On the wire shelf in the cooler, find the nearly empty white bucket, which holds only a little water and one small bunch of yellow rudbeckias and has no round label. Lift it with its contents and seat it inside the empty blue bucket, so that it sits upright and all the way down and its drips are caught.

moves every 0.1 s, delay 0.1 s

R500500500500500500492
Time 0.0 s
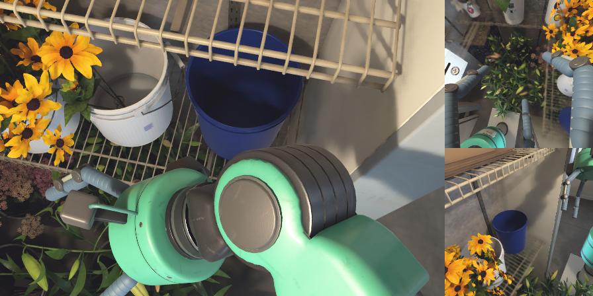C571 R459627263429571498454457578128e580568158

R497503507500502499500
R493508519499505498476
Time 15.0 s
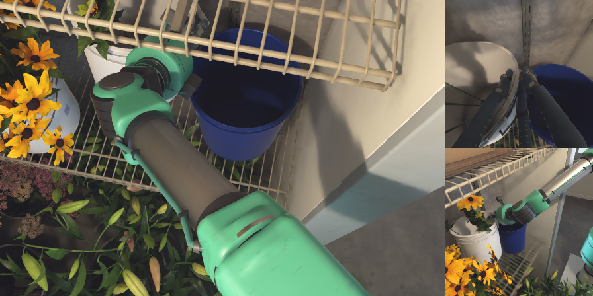C571 R487675375530550582585448501029e533580223

hold
hold
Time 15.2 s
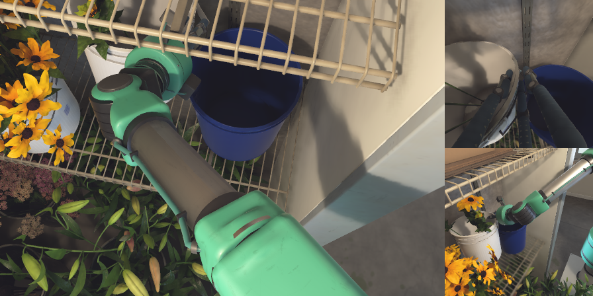C571 R487675375530549582585447501029e533580223

hold
hold
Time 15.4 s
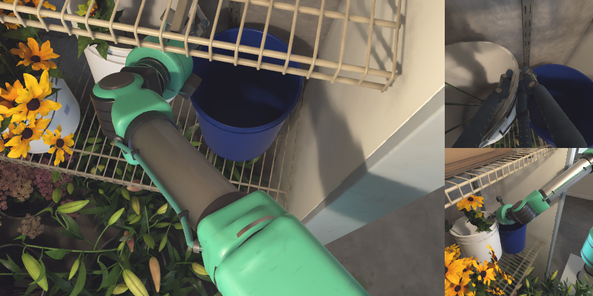C571 R487675375529550581585448501029e533580223

hold
hold
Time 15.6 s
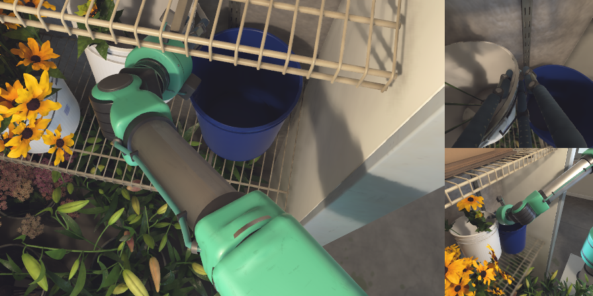C571 R487675375530549582585447501029e533580223

hold
R501480497504503504500
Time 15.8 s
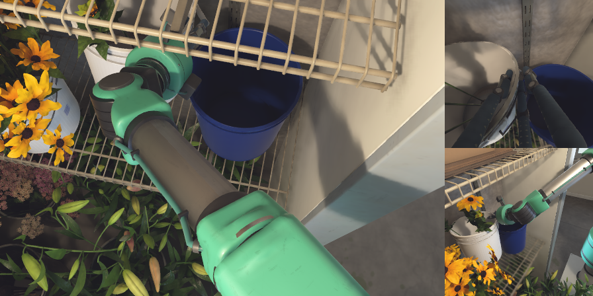C571 R487675375529550581585448502029e533580223

R500464493506506503500
R498452487507507504500
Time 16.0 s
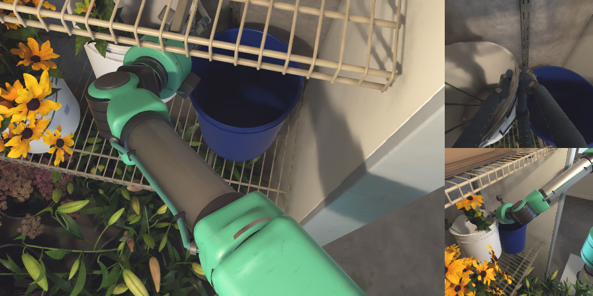C571 R487671374533547582584446497029e533580223

R498449482508506505500
R497447476509506505500
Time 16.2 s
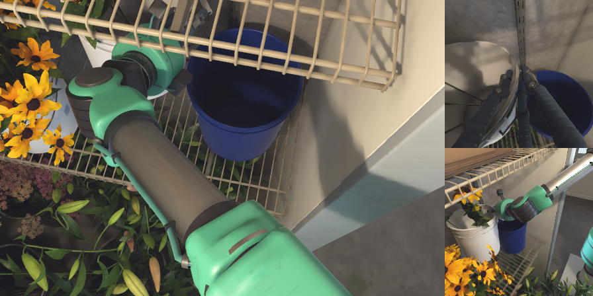C571 R487661371538544581583446491029e533579220

R498450472510505504500
R504458468509505503500
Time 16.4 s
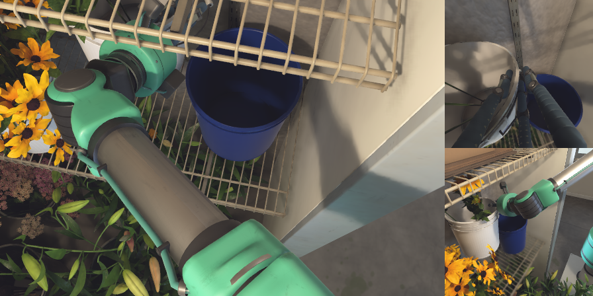C571 R486650366542540582583446484029e534577216

R515467464508506502500
R527477462506506499500
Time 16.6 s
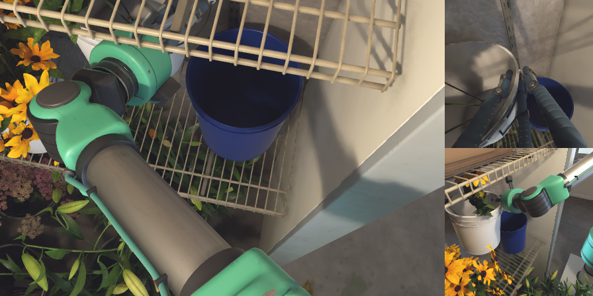C571 R488642359545534582581446478029e536575211

R535485463506506497500
R543489465505507496500
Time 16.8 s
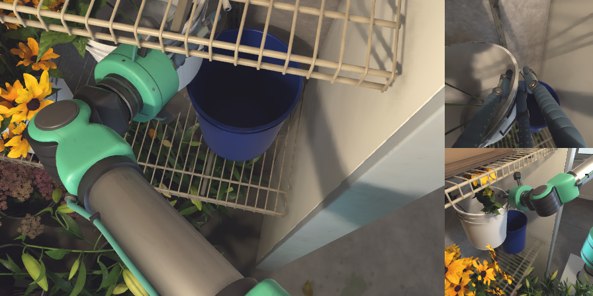C571 R495638351551530581577442473030e540573206

R546492470503507495500
R549492476501507495500
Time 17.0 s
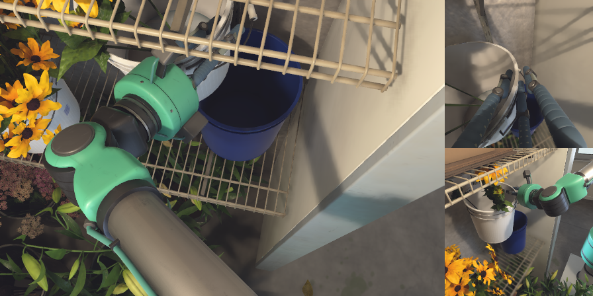C571 R504637343557525578571437468030e544571201

R549490481501506497500
R542493489501503500500
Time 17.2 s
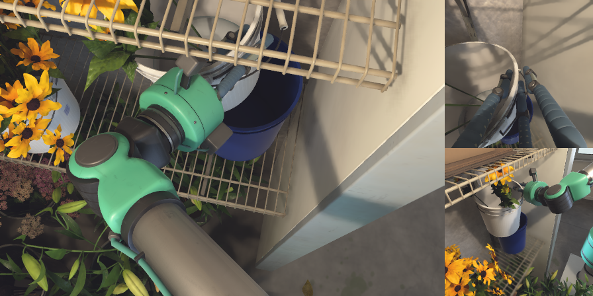C571 R515635339562522575565432466030e548570197

R535498497
R527503500
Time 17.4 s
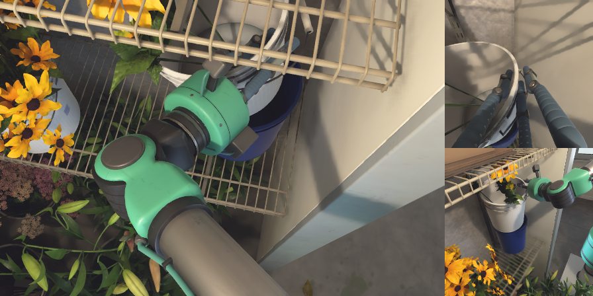C571 R524634337563522574564431466030e553569194

R518508500
R507516499
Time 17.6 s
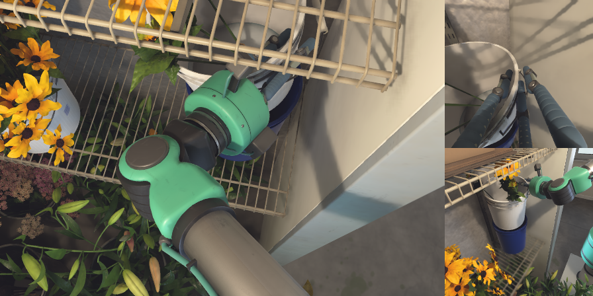C571 R529636338563522574564431465030e556568192

R500521498502500504500
R497526498502500505500
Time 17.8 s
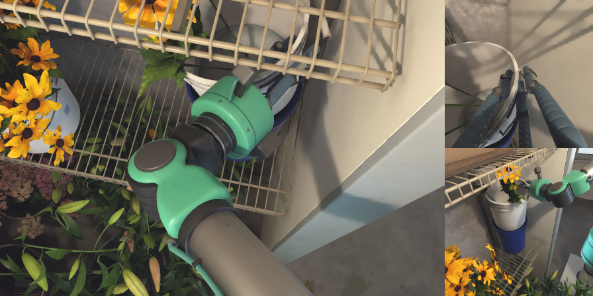C571 R531640337564522574563431466030e555568192

R499528499502500505500
R504530502501500505500
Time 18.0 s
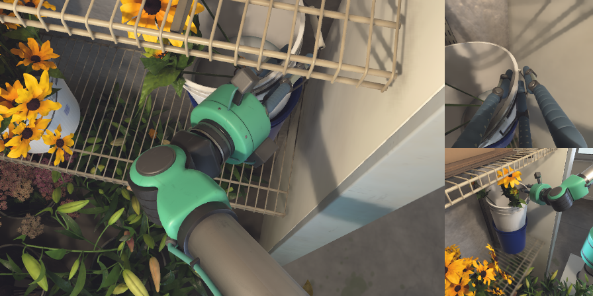C571 R530647337563524574565432466030e554569194

R507533505500500506500
R509533507499500508500
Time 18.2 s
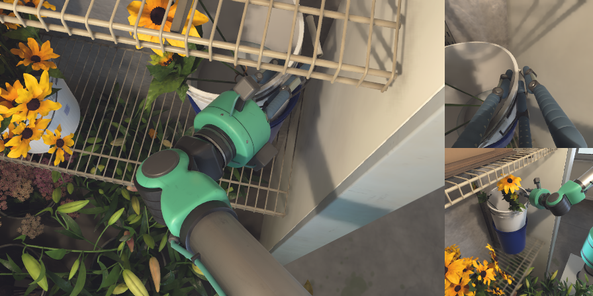C571 R531654338563525573566432467030e552570196

R509532507499500508500
R509530507499500508500
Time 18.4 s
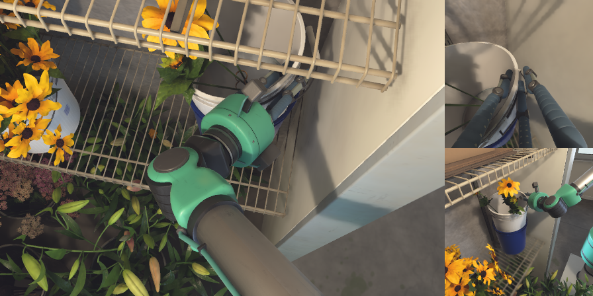C571 R533662340562531572568434469030e551571199

R509530507499500507500
R509527506499500507500e498501509
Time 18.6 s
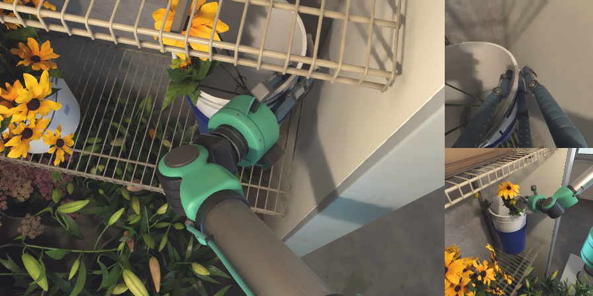C571 R535670342561535571571435471030e550572201

R507524504500500507500e498501508
R505521503e497502508
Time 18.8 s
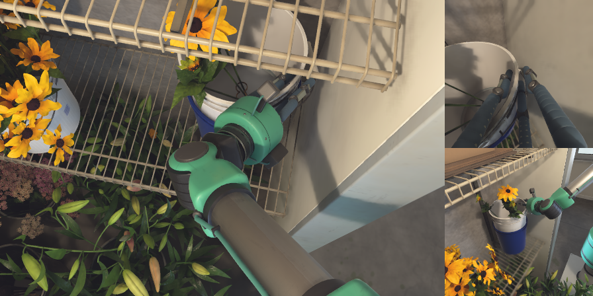C571 R537676343560539570573437473030e550572204

R503520502502501504500e496504508
R502517501501501504500e497504506
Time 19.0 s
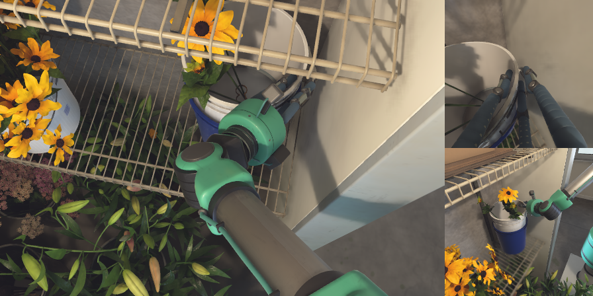C571 R538681344559540570574438474030e549573207

R502513501e498502504
R501506500e500500500
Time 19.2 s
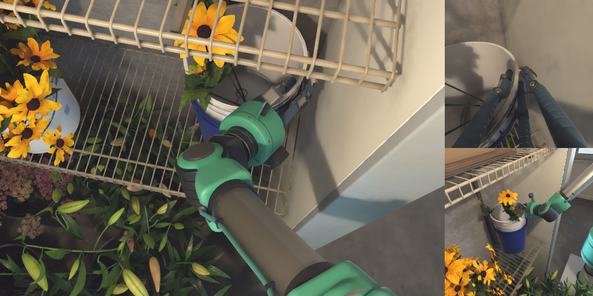C571 R539686345559542569574438474030e548574209

Re501499498
hold
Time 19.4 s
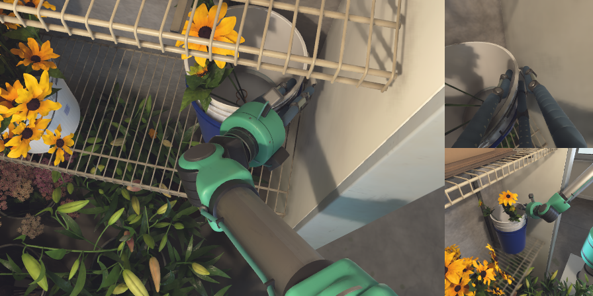C571 R539686345559542569574438474030e547574210

hold
hold
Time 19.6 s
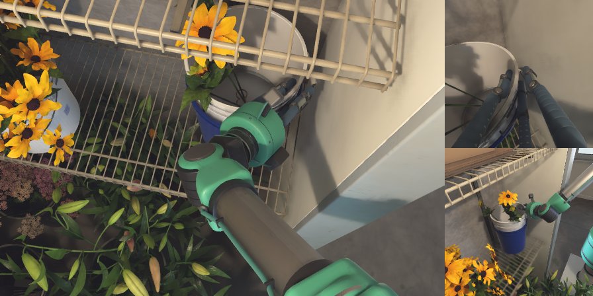C571 R539686345559542569574438474030e547574210

R500504499
R500508499
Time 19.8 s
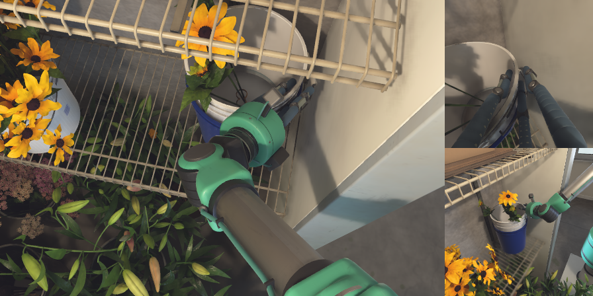C571 R539686345559542569574439474030e547574210

hold
hold
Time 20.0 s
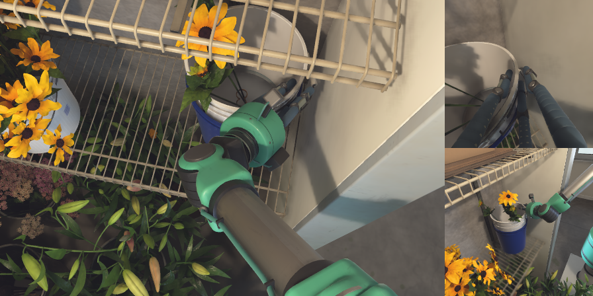C571 R539686345559542569574439473030e547574210

hold
hold
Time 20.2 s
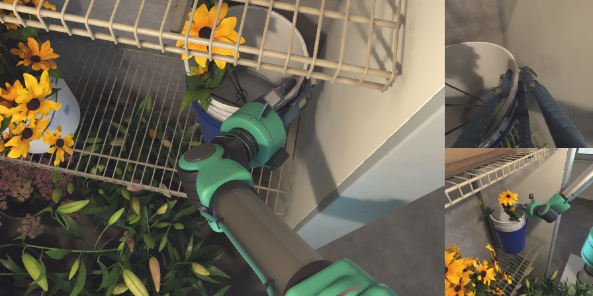C571 R539686345559542569575439473030e547574210

hold
hold
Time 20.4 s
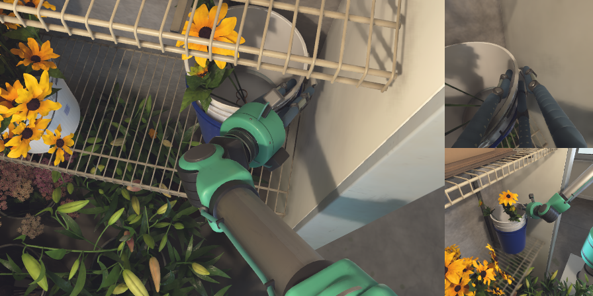C571 R539686345559542569575439473030e547574210

hold
hold
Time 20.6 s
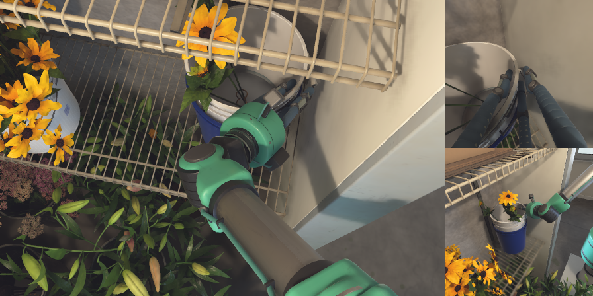C571 R539686345559542569575439473030e547574210

hold
hold
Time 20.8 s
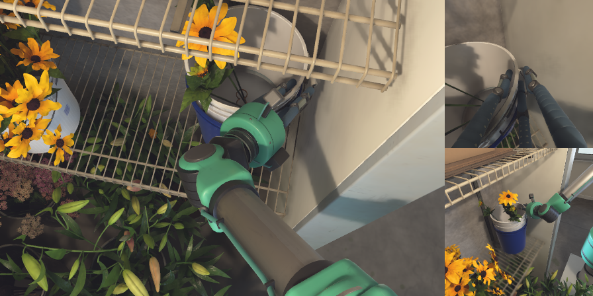C571 R539686345559542569575439473030e547574210

hold
hold
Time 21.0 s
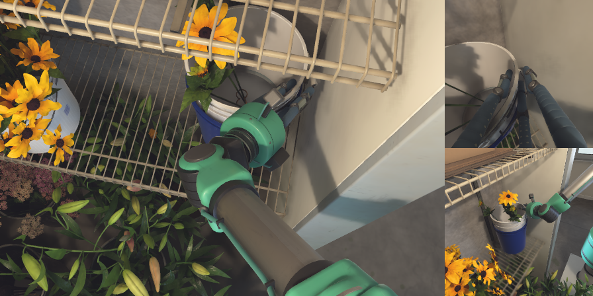C571 R539686345559542569575439473030e547574210

hold
hold
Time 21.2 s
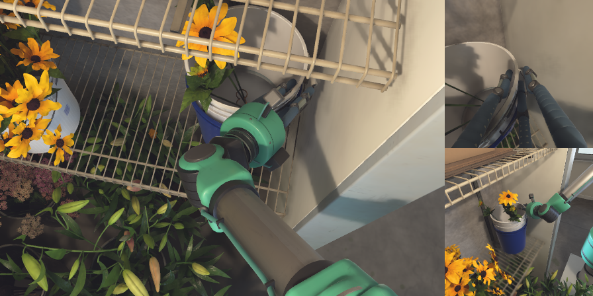C571 R539686345559542569575439473030e547574210

hold
hold
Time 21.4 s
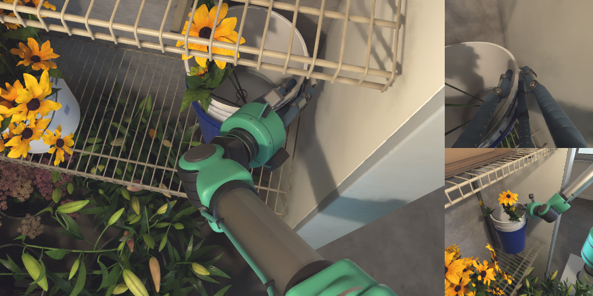C571 R539686345559542569575439473030e547574210

hold
hold
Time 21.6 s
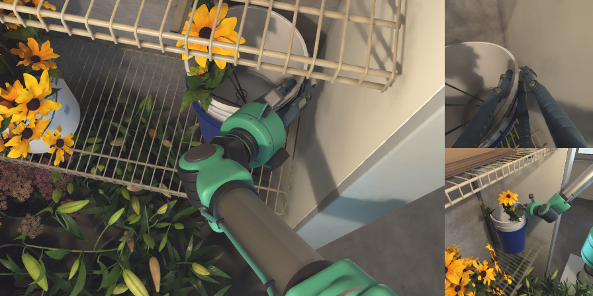C571 R539686345559542569575439473030e547574210

hold
hold
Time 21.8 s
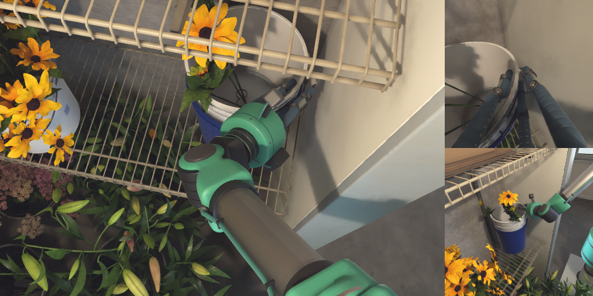C571 R539686344559542569575439473030e547574210

hold
hold
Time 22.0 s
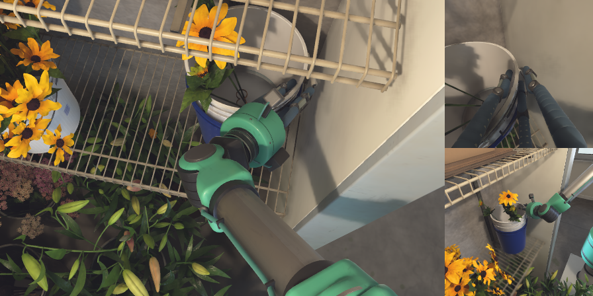C571 R539686344559542569575439473030e547574210

hold
R500504500
R500500500502500503526
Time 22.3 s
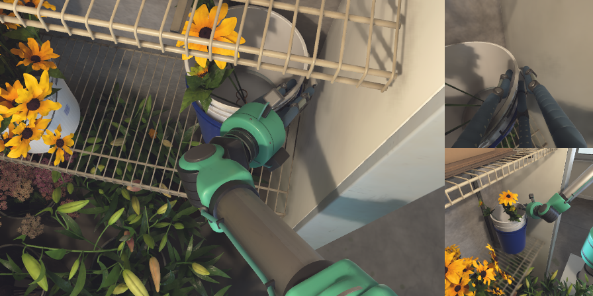C571 R539686344559542569574439474030e547574210

hold
R500499500
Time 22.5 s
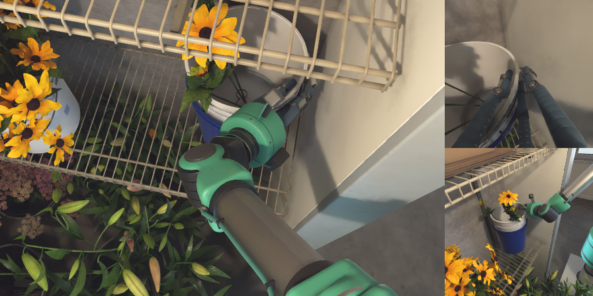C571 R539686344559542569574439474030e547574210

hold
hold
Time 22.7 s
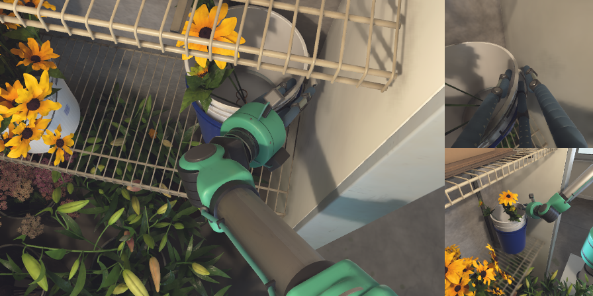C571 R539686345559542569575439473041e547574210

hold
R500501499
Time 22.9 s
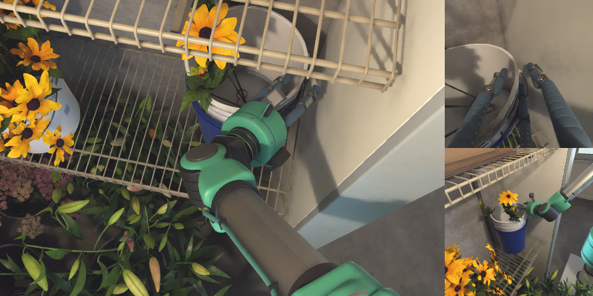C571 R539685345558542570576441473054e548574209

R501491498
R502478497
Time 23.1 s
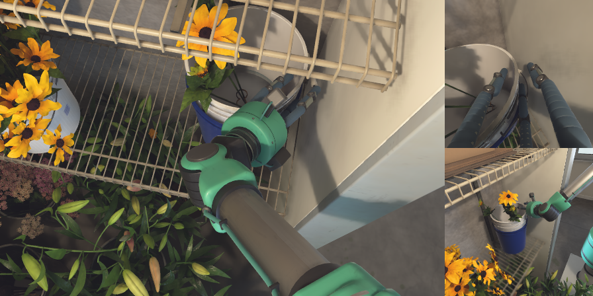C571 R539685345558542570576441473055e548574209

R500464496
R496459494
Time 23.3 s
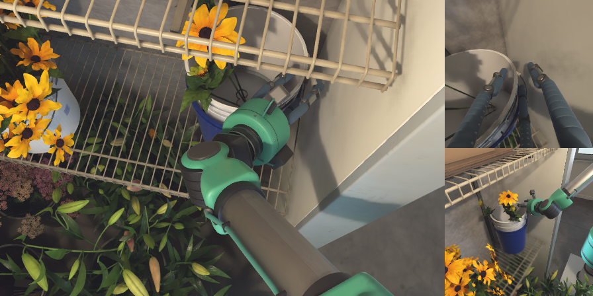C571 R539679344558542570576441473056e550572206

R484463483
R473473470
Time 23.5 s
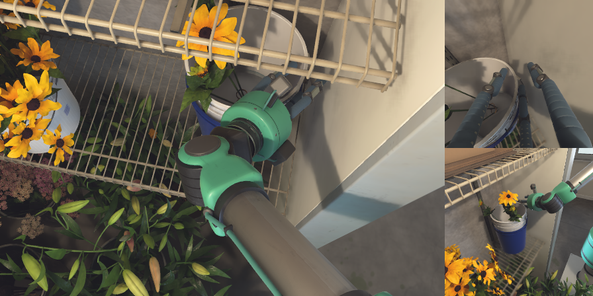C571 R538670342558542570576441473056e553570201

R466479464
R466484462
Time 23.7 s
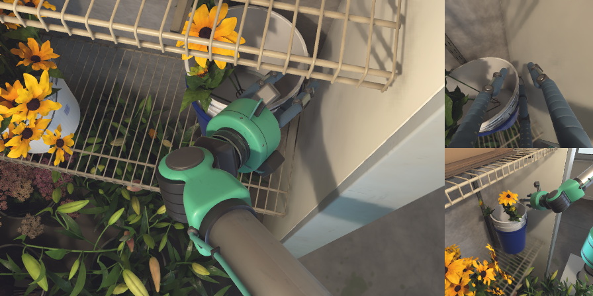C571 R531665334558542570576441473056e554569195

R466488461
R465490460
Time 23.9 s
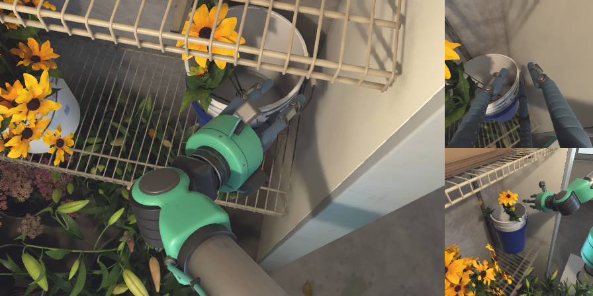C571 R524661326558542570576441473056e555568191

R465492460
R466493461
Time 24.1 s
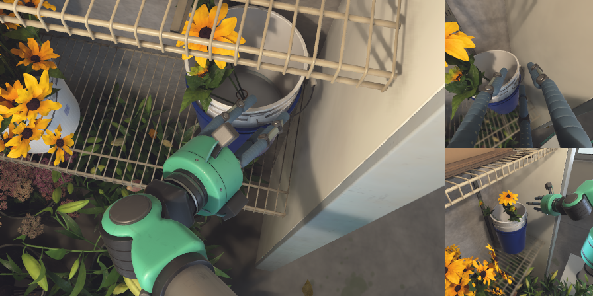C571 R516659317557542570576441473056e555568188

R471494466
R478495474
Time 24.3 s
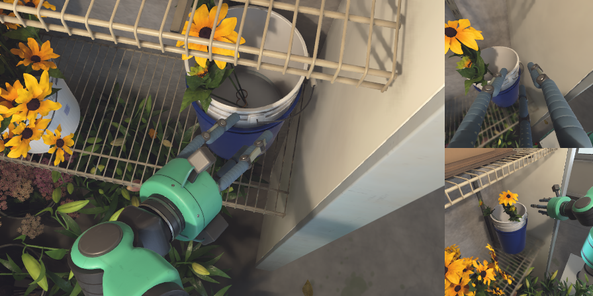C571 R509657308558542570576441473056e555567186

R488498486
R495500496
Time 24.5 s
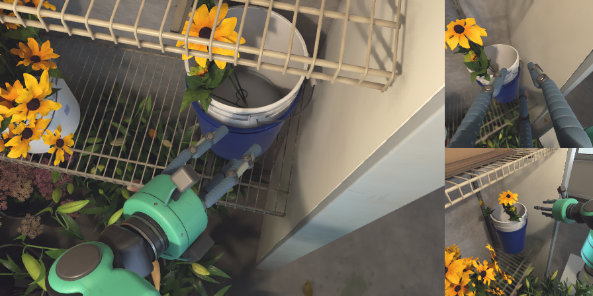C571 R505656303558542570576441473056e555567185

hold
hold
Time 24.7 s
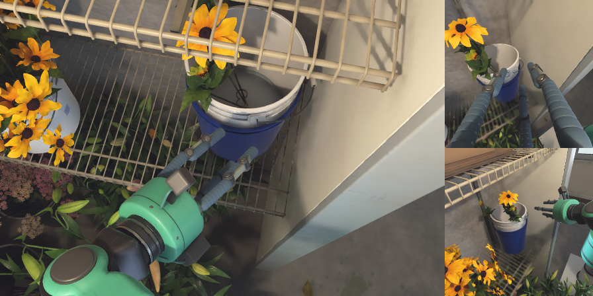C571 R504657303558542570576441473056e555567185

hold
hold
